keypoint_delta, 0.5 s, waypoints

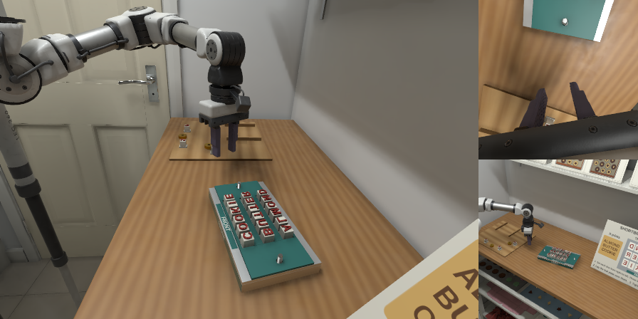R -23 252 547, 1 100 1, -75 2 -66, 38. Base. Camera 329, 2 45 89, 100 -5 0

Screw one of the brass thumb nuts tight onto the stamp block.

R447525648478500514515499486
